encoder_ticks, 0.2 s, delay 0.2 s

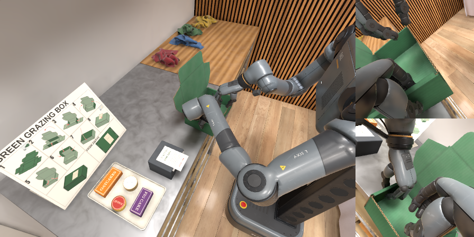R joints 13 16 -48 126 -4 -94 40, 448 -4 943, 1 -1 -100, 97 25 0, 20, tips 17 29 123, 25 67 124, 6 65 124, -14 62 121. L joints 37 46 -49 101 85 -64 -48, 511 80 848, -1 0 -100, 5 100 0, 4, tips 16 -35 122, 24 -55 124, 6 -56 123, -14 -58 120. Torso joints 694. Base. Camera 356 658 1555, 30 -59 -75, -89 -45 -1
2192,2228,1501,3487,2000,983,2504,20,17,29,123,25,67,124,6,65,124,-14,62,121,2468,2575,1489,3196,3014,1322,1496,4,16,-35,122,24,-55,124,6,-56,123,-14,-58,120,694,0,0,2048

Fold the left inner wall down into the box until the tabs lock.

2197,2224,1499,3481,2001,986,2503,26,17,26,123,26,69,124,6,68,124,-15,68,121,2506,2535,1494,3107,3017,1323,1488,0,20,-58,112,23,-38,117,6,-51,121,-14,-57,119,694,0,0,2048
